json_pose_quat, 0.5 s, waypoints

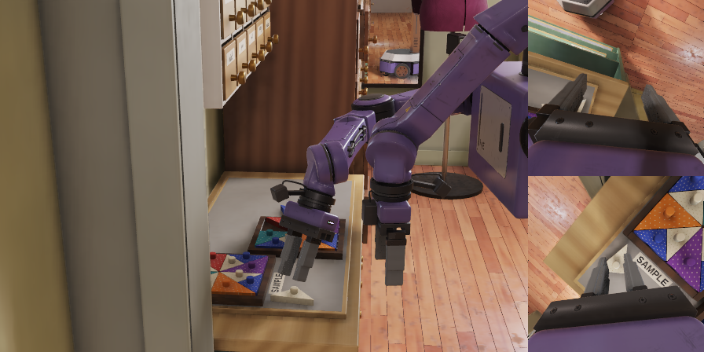R 547 208 68, 32 30 -90, 69 -72 1, 28. L 390 310 124, 0 0 -100, 0 100 0, 94. Base. Camera 612 1492 666, -1 -95 -31, -100 2 -2
{"right": {"position": [0.547, 0.208, 0.068], "rotation": [0.080, -0.904, -0.363, -0.211], "gripper": 0.028}, "left": {"position": [0.390, 0.310, 0.124], "rotation": [0.001, 0.000, 1.000, 0.000], "gripper": 0.094}, "base": [0.000, 0.000, 0.000]}

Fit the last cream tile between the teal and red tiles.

{"right": {"position": [0.548, 0.212, 0.042], "rotation": [0.084, -0.902, -0.363, -0.219]}}
